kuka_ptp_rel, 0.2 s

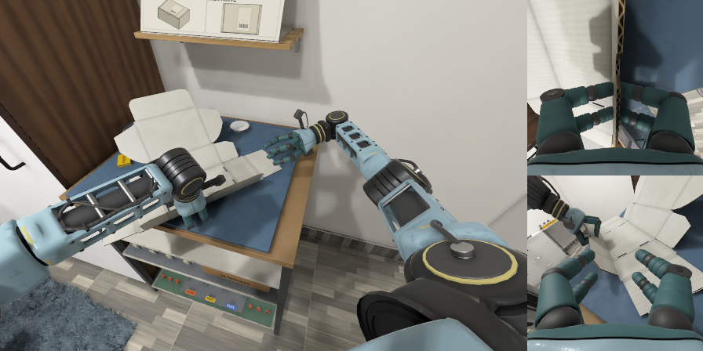R joints 50 48 -29 40 128 -98 17, 554 -358 96, 21 95 -23, 88 -29 -37, 52, tips 18 -34 131, 19 34 131, -19 33 131, -19 -34 131. L joints 85 -1 -93 74 62 -79 77, 539 -87 35, 41 -1 -91, -91 2 -41, 0, tips 19 6 107, 19 -6 107, -19 -7 107, -19 6 107. Torso joints 600. Base. Head -33 43. Camera 124 -48 505, 61 -40 -69, -54 -84 0

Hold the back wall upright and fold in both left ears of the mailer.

R: PTP_REL {A1 0.10, A2 -0.05, A3 -0.03, A4 -0.22, A5 -0.04, A6 -0.10, A7 -0.09}
R: GRIP(52.3)
L: PTP_REL {A1 -0.11, A2 4.24, A3 -0.21, A4 8.94, A5 -0.89, A6 -0.97, A7 1.68}
